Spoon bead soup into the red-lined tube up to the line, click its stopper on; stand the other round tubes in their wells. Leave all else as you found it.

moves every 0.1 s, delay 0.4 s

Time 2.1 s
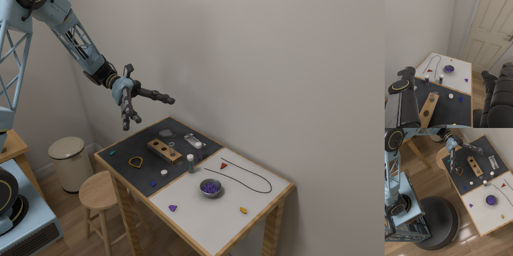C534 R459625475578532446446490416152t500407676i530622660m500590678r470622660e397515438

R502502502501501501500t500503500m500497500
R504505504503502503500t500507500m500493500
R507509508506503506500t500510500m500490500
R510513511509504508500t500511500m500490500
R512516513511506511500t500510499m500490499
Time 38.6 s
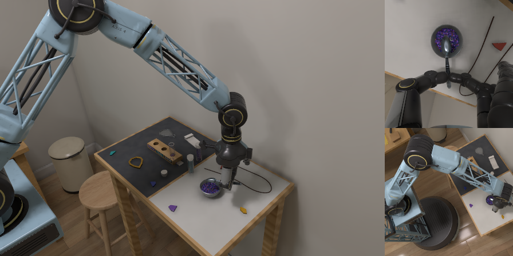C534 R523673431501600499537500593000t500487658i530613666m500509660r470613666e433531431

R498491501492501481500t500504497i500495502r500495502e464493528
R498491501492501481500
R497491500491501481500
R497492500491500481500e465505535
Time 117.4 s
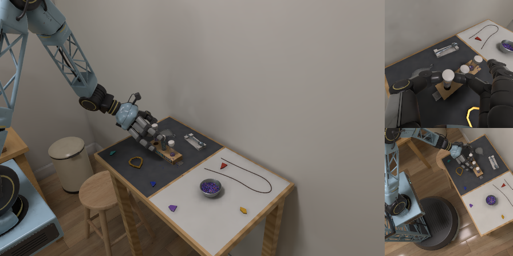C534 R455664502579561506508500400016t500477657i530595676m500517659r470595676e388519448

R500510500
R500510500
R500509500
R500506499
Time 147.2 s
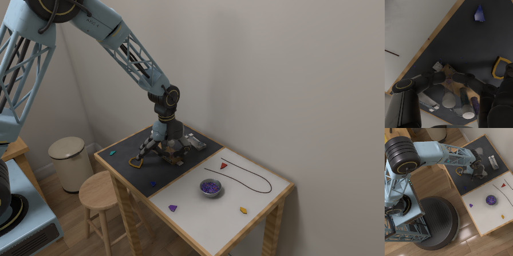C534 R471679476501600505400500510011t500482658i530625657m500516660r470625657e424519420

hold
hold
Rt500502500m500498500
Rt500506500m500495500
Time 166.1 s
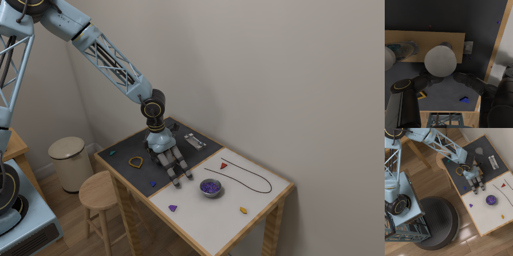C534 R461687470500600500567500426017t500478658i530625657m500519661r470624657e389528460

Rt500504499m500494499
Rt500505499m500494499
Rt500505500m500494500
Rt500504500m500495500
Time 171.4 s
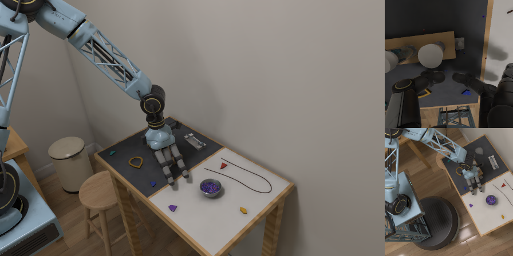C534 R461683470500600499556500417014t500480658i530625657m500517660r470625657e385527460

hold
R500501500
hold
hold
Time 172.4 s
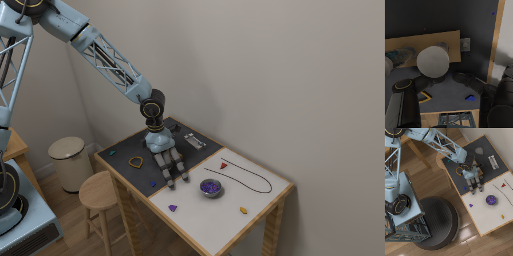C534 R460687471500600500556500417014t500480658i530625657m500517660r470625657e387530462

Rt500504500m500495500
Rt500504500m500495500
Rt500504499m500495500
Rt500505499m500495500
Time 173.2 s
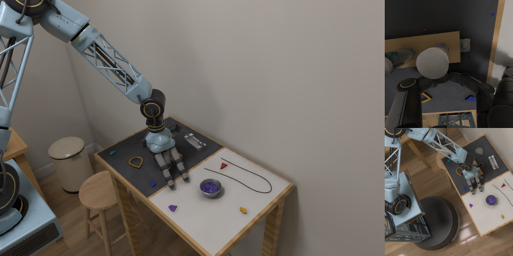C534 R461687471500600500556500417000t500488659i530625657m500508661r470625657e387530462

Rt500504497i500498502m500493496r500496504
Rt500504496i500493506m500491495r500493506
Ri500491508r500493506
Ri500491507r500492506
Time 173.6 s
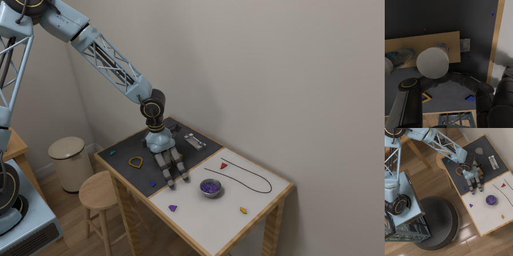C534 R461687471500600500556500417000t500490660i530625657m500508662r470625657e387530462

Ri500492506r500492506
Ri500493505r500492506
Ri500492506r500492505
Ri500492505r500492505
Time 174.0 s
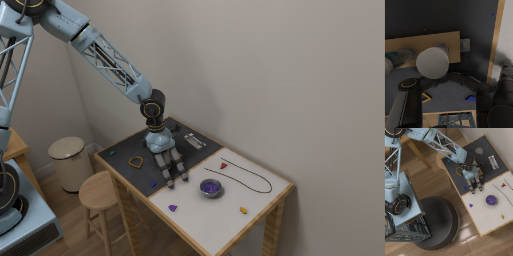C534 R461687471500600500556500417000t500490659i530618662m500507661r470619662e387530462

Rr500492505
R499502501i500495503r500492505
Ri500493505r500492505
R499500501i500492505r500492505
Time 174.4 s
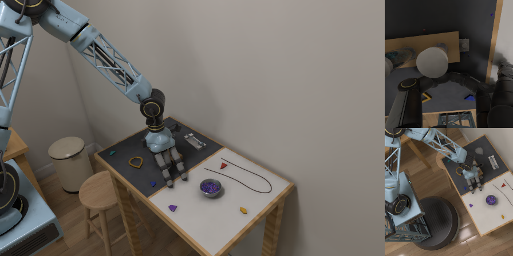C534 R461687471501600500556499417000t500489659i530614666m500507661r470613666e386530463

R499497501r500492505
R500493500i500495503r500492505
R501487497i500495503r500493504
R504480493i500495502r500495503
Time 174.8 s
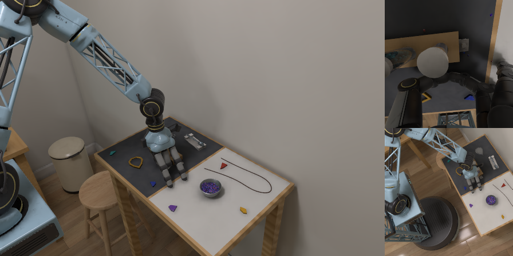C534 R461686471501600499556498417000t500489659i530612667m500507661r470611667e385530463

R506474490i500496502
R513474485500502500500i500497501r500498501
R523480479500506500500i500498501
R532488473500510500500
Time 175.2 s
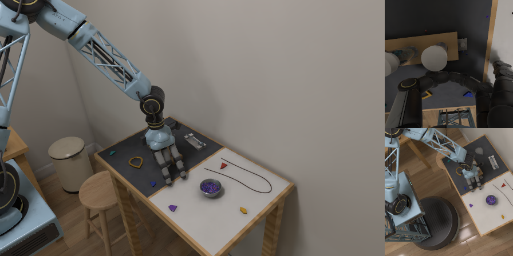C534 R461683470500600500556500417000t500489659i530605671m500507661r470602673e385528461

R539495470500513501500
R541498468500514500500e529513504
R542500468500514500500
R541500469500514500500
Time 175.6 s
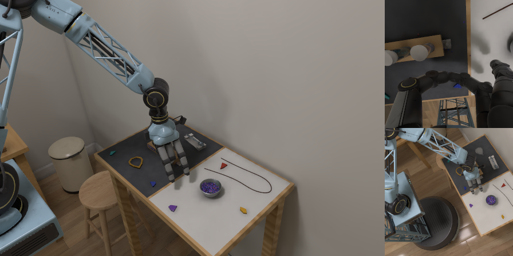C534 R468674464500600501552500414000t500489659i530601673m500507661r470600674e385523455

R539501470500514500500
R536504471500513499500
R531507475500511499500
R527510478499510499500
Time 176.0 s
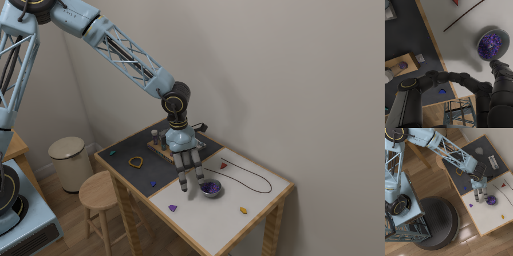C534 R484673452500600501535501406000t500489659i530600674m500507661r470600674e396527456

R525512480499510500500
R519511484500508500500e520515503
R514507488500505499500
R507503493500503499500
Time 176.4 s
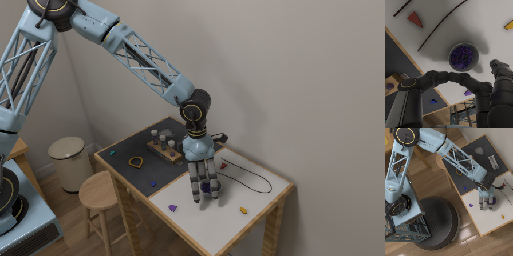C534 R499675441500600501518501402000t500489659i530600674m500507661r470600674e408533456

R503501497
R501501499
hold
hold
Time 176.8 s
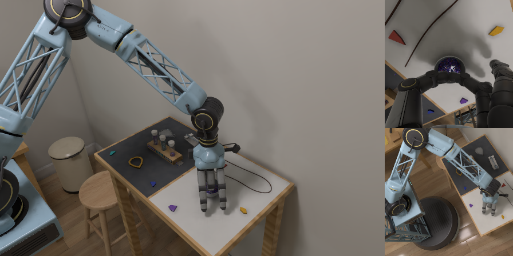C534 R506678435500600500508500400000t500489659i530600674m500507661r470600674e417539458

hold
hold
hold
hold
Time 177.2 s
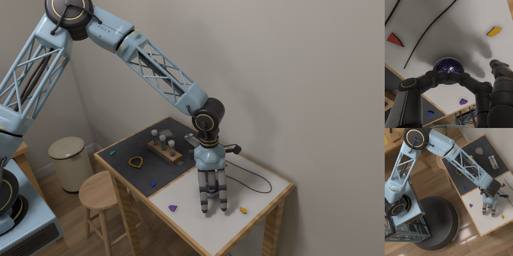C534 R506679435500600500507500400000t500489659i530600674m500507661r470600674e418539458

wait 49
Rt500504498i500502499m500494496r500502499
Rt500499498i500510494m500499497r500511494
Rt500494499i500516490m500506498r500518489
Rt500492500i500516489m500509499r500518488
Rt500493500i500514490r500513490
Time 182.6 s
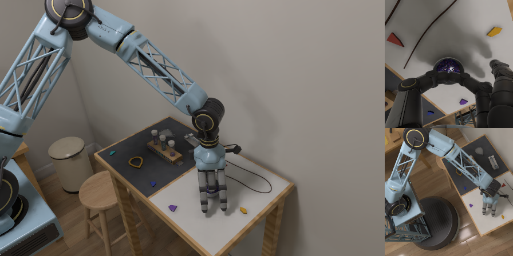C534 R506679435500600500507500400000t500489659i530600674m500507661r470600674e417539458

Ri500510492r500508493
Ri500507495r500506494
Ri500504497
hold
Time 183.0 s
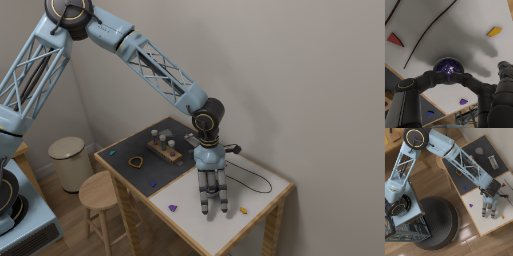C534 R506679435500600500507500400006t500484658i530615664m500513660r470617664e417539458

hold
R499498501r500501500
R495494504500501500500i500501499
R488490511500504500500
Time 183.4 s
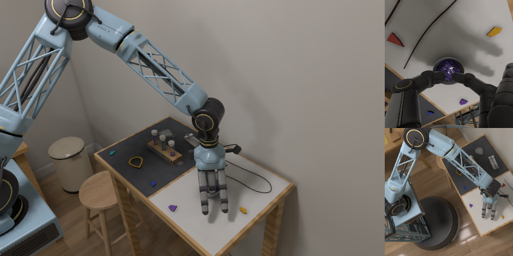C534 R506679435500600500507500400012t500481658i530625657m500516660r470624657e417539458

R479489520500507500500i500502498
R471492528500510500500
R465498533500513500500
R465505533500513500500e466501519
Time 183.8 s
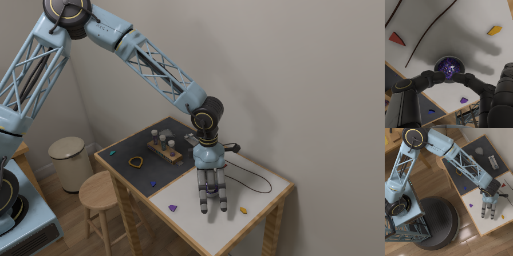C534 R505677436500600500506500400012t500481658i530623658m500516660r470626656e416539458

R467511530500511500500
R473515524500509500500
R480517518500506501500
R487518512500503501500
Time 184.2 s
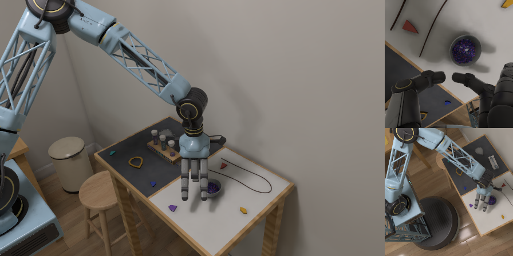C534 R493675447500600500491500400012t500481658i530623659m500516660r470625657e405535461

R493515508
R496510503
R499507501
R500507500
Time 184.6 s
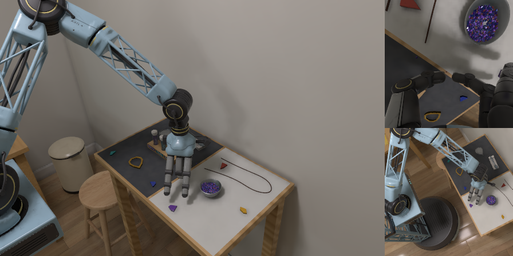C534 R483681455500600500480500402012t500481658i530623659m500516660r470625657e395537467

R500506500
R500504500
hold
hold
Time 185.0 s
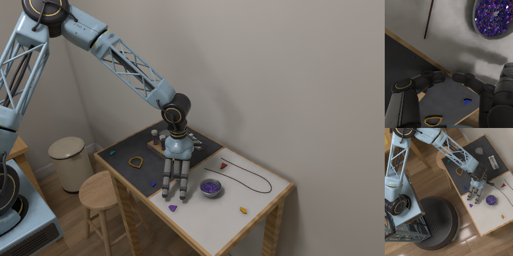C534 R481685457500600500480500402012t500481658i530623659m500516660r470625657e396539469

R500500500
hold
Rt500501500i500502498m500498500
Rt500505500m500495500
R501500500
Rm500495500
Rt500504500m500495500
Rt500504500m500495500
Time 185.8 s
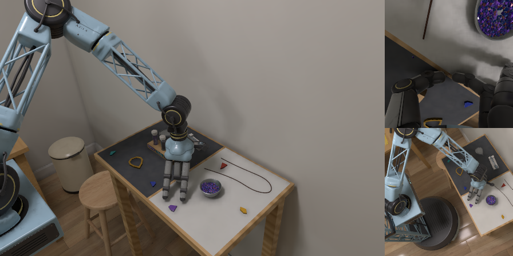C534 R481687457500600500480500402012t500481658i530623659m500516660r470625657e397540469

Rt500504500m500496500
Rt500504500m500495500
Rt500504500m500494500
Rt500505500m500494499
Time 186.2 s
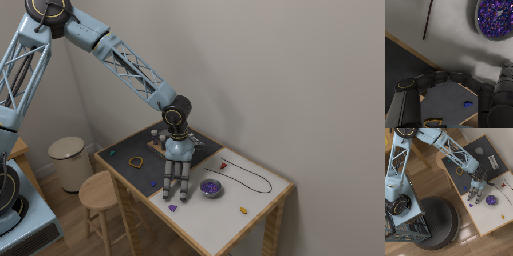C534 R482687457500600500480500402002t500486658i530622659m500511660r470625657e397540470

Rt500505499
Rt500506499
Rt500502498m500495497r500499500
Rt500504497i500499500m500492495r500496503
Rt500504496i500495504m500491494r500493506
Ri500493505m500491495r500493505
Ri500495504r500495503
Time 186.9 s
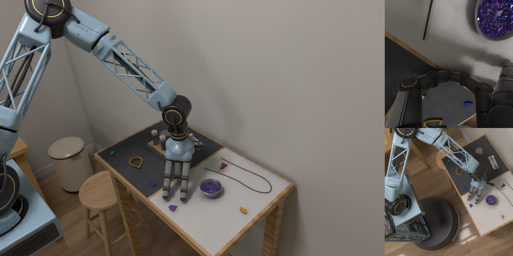C534 R482687457500600500480500402000t500490660i530622659m500508663r470625657e397540469

R500498500i500496503r500496503
R501495500
R501488500i500498501r500499500
R502481498
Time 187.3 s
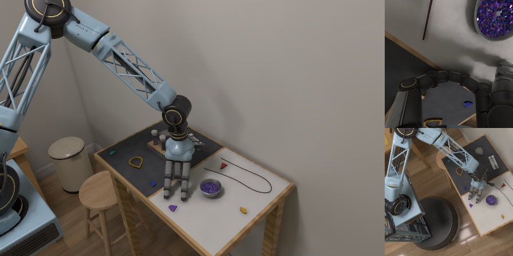C534 R482687457500600500480500402000t500489659i530615665m500507662r470615665e397540470

R505474495e492488492
R511471489500499500500e496489491
R522477480500496500500r500505497e510493489
R531488470500493500500
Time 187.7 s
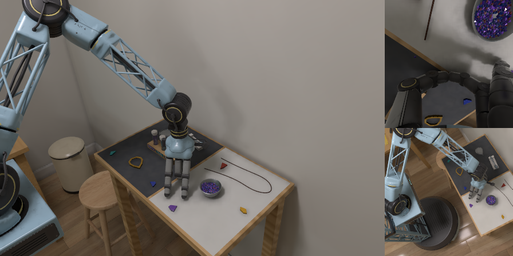C534 R482683457500600500480500402000t500489659i530608670m500507662r470608670e396539469

R537499464500492500500
R537503465500491500500
R532508470500492500500
R526512475500493500500
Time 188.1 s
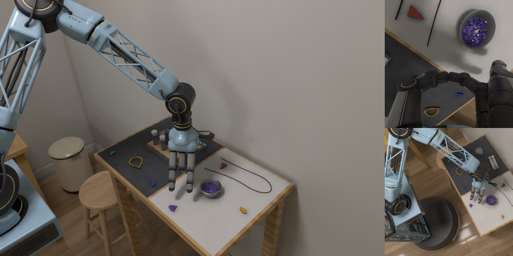C534 R488673451500600500483500401000t500489659i530606672m500507662r470606671e395535465

R518512484500496500500
R511509489500497500500
R505505495
Re501502502
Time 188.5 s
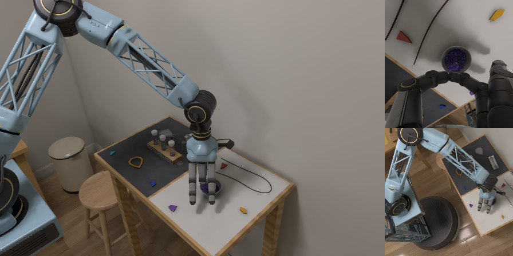C534 R502675439500600500495500400000t500489659i530606672m500507662r470610669e410537460

hold
hold
hold
hold
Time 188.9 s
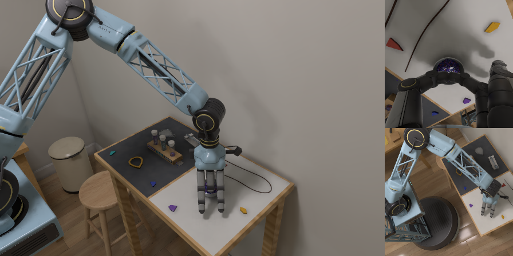C534 R506679435499600500499500400000t500489659i530606672m500507662r470610669e418540458

hold
hold
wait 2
Re501495494
Re504489485
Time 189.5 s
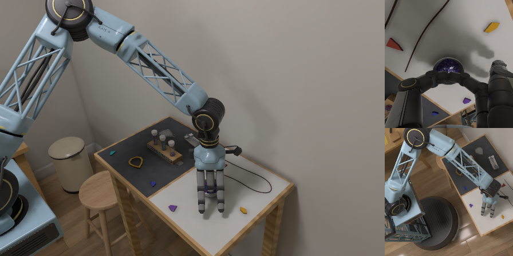C534 R506679435500600500499500400000t500489659i530606672m500507662r470610669e417540459

Re506485479
Re506485478
Re506486478
Re506487478
Re506488478
Re506489478
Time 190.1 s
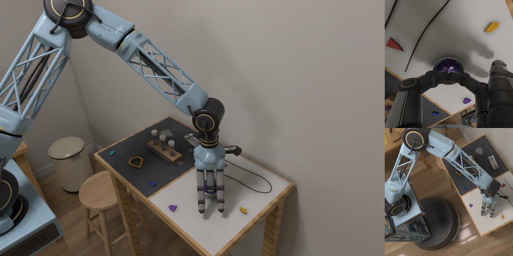C534 R506679435500600500499500400000t500489659i530605672m500507662r470610669e419537454

Re506490478
Re507491479
R500500500e506491479
Rt500503499i500503498m500493497r500502498e506493481
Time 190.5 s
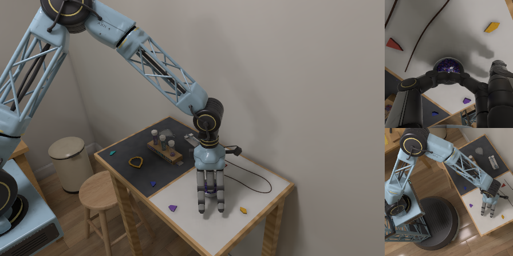C534 R506679435500600500499500400000t500489659i530605672m500507662r470610669e422532445

Rt500492507i500509494m500507505r500505496
Rt500475514i500516488m500527513r500513490e503496491
Rt500466514i500514489m500536513
Rt500469510i500508494m500532510r500513490
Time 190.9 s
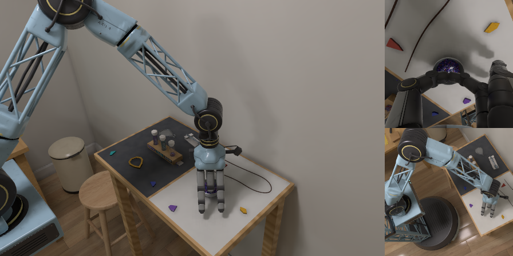C534 R506679435500600500499500400000t500489659i530605672m500507662r470610669e425528437

Rt500476505i500505496m500524505r500508493
Rt500478504i500505496m500526505
Rt500475502i500505496m500531505
Rt500472501i500505495m500536505
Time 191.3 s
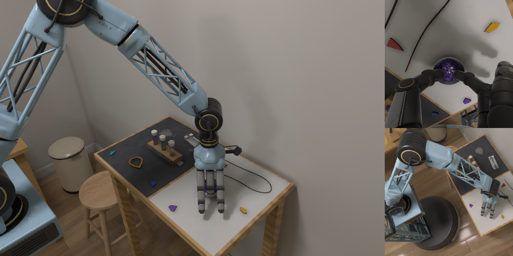C534 R506678435500600500499500400025t500475669i530616665m500524672r470617664e426527433

Rt500469501m500540505
Rt500467502i500504496m500544503
Rt500465502m500548502
Rt500463503m500552501
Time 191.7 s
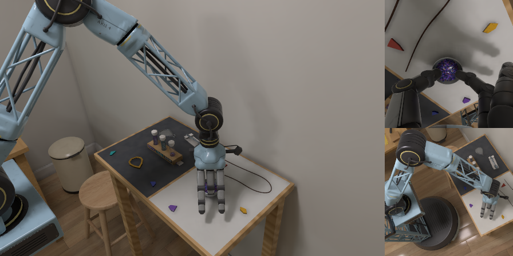C534 R507678435500600500499500400031t500471671i530620661m500524672r470624657e426526432

Rt500462503m500556500
R499504499t500462503m500558498
R500494499t500501502i500505496m500505499
R499482500500500498500t500516502m500475502
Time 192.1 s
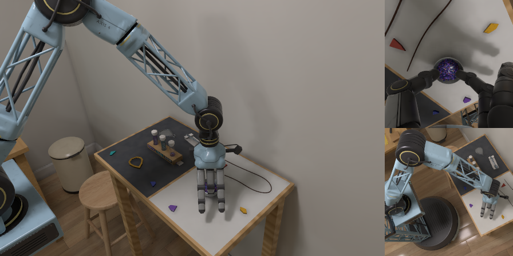C534 R507677435500600501499501400036t500467668i530620661m500526673r470625657e426526432

R498472500500499494500t500520502m500467503
R497468501501497490500i500501499m500476501
R495472500501495486500t500506501m500488500
R495479500501495483500t500504500
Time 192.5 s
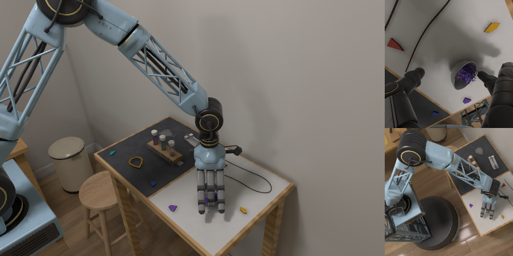C534 R506678435500600500499500400125t500432672i530621660m500580674r470625657e426526433

R495483500501495481500t500502500
R495483500502495481500
R495483500502495481500
R496483500502495481500
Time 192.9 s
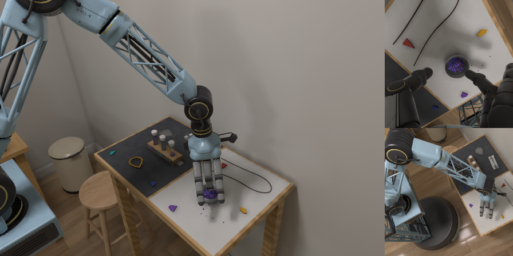C534 R506666435512599502502502400074t500450674i530625657m500548677r470625657e415518428

R495484501501495481500
R495484499501495481500
R495484499502495481500
R495484499502495481500
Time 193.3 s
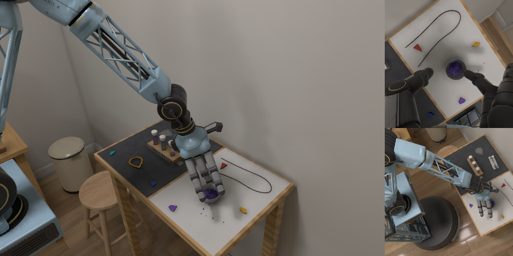C534 R504659435537593507510503401071t500452674i530625657m500546677r470625657e403509419

R496485500502495482500
R496488501502496485500
R498491501502497490500
R499495500501498494500
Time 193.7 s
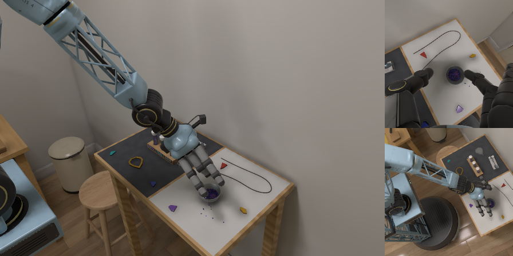C534 R503653435558580512518502402071t500452674i530625657m500546677r470625657e398504408

hold
R500500500
hold
hold
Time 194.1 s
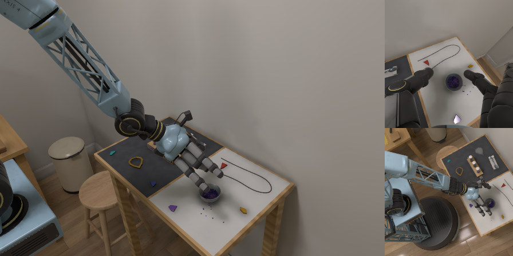C534 R502647435573566518524500403071t500452674i530625657m500546677r470625657e396502402

R500501498499499501500t500502498m500498498
R501503495498497502500t500505493m500495493
R503505491496494505500t500508488m500492488
R504508489495491508500t500510485m500491485
R504508488494491509500t500511489m500490490
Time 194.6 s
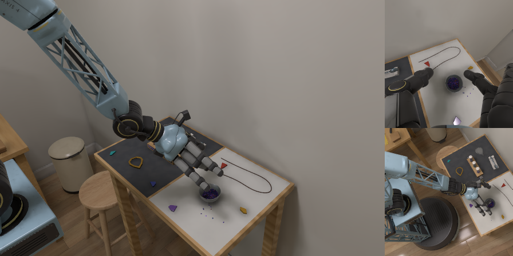C534 R502646435574565519525500403071t500452674i530625657m500546677r470625657e396502402

R502508488494492509500m500496494
R502506490495492508500m500496498
R502506491495493507500t500503499m500496499
R503505492496494506500t500500505i500499501m500494499r500499501
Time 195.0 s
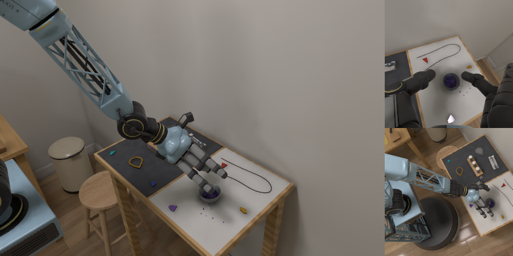C534 R503648433569570521532497405054t500460665i530625657m500537665r470625657e398502399

R501505494497495505500t500491507i500500499m500500501r500500499
R501504493497495504500t500497501m500500501r500500499
R502504494497495504500t500502498i500501499r500501499
R502504495497495505500t500508494i500499501m500494497r500499501
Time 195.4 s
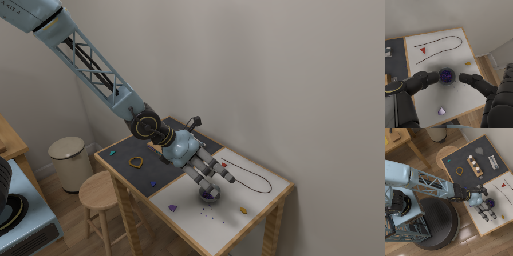C534 R504652428559578522543493410039t500469656i530625657m500531660r470625657e401502393

R502505494497495505500t500513493i500496503m500483491r500496504
R502504493497495505500t500498499i500500501m500501500r500500501
R502505494497495505500t500498502m500505503
R502504494497495505500t500496503
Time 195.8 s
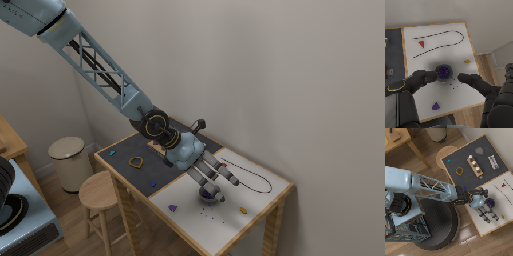C534 R504653426552582522549491413041t500465660i530624657m500529660r470624657e405503387

R502505492496494505500
R503508489494491508500r500501499
R505510487493489510500
R506512484492488512500
